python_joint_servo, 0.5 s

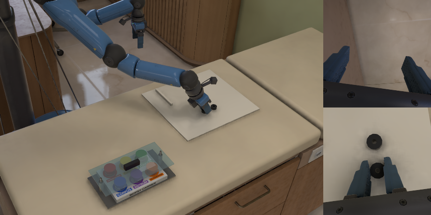R joints 37 46 45 25 -74 122, 666 -549 810, 48 15 -87, 30 -95 0, 26. L joints -18 22 93 0 -115 18, 529 67 816, 0 0 -100, 0 100 0, 94. Torso joints 598. Base. Camera 30 -1774 1925, 26 73 -63, 95 -30 4
right.servo_j([0.654, 0.799, 0.787, 0.442, -1.295, 2.129])
right.gripper.move(0.026)
left.servo_j([-0.319, 0.382, 1.622, 0.000, -2.004, 0.319])
left.gripper.move(0.094)
torso.move(0.598)
base.move(0.000, 0.000, 0.000)

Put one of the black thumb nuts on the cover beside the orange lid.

right.servo_j([0.669, 0.784, 0.871, 0.397, -1.374, 1.982])
right.gripper.move(0.020)
left.servo_j([-0.319, 0.381, 1.623, 0.000, -2.005, 0.319])
